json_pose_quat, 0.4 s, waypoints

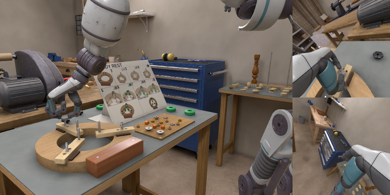R 599 53 573, 0 0 -100, 100 0 0, 119, tips 21 -14 152, 30 130 154, 6 130 155. L -36 937 80, 1 0 -100, 18 -98 0, 11, tips 24 -35 133, 26 -77 135, 9 -55 81. Base. Camera -887 663 373, 97 -5 -24, -5 -100 0
{"right": {"position": [0.599, 0.053, 0.573], "rotation": [0.001, 0.707, 0.707, 0.001], "gripper": 0.119, "thumb": [0.021, -0.014, 0.152], "index": [0.030, 0.130, 0.154], "middle": [0.006, 0.130, 0.155]}, "left": {"position": [-0.036, 0.937, 0.080], "rotation": [0.000, -0.996, -0.091, -0.003], "gripper": 0.011, "thumb": [0.024, -0.035, 0.133], "index": [0.026, -0.077, 0.135], "middle": [0.009, -0.055, 0.081]}, "base": [0.000, 0.000, 0.000]}

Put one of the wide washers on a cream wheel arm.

{"left": {"position": [-0.035, 0.937, 0.074], "gripper": 0.007, "thumb": [0.024, -0.037, 0.132], "index": [0.027, -0.075, 0.134], "middle": [0.009, -0.054, 0.082]}}
